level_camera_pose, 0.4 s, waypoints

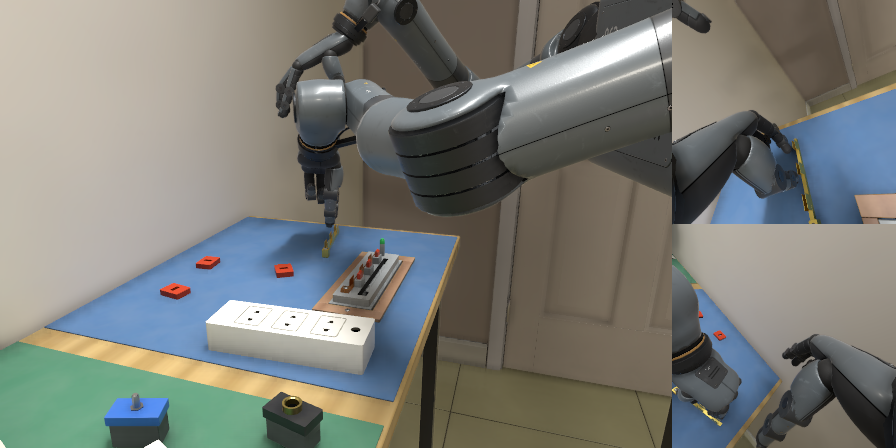R -38 68 916, 0 100 0, -100 0 8, 96, tips 17 -13 122, 29 106 123, 6 107 125, -18 107 121. L -15 243 838, 0 100 0, 5 0 -100, 14, tips 17 -25 124, 25 -67 125, 6 -44 75, -13 -40 67. Base. Camera 296, 0 30 95, 100 1 0
R491517479500600500400500508096t500500500i500500500m500500500r500500500 L496561459500600500505500400014t500500500i500500500m500500500r500500500 B500500500

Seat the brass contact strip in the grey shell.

L496567459499600500506500400013 B501500500
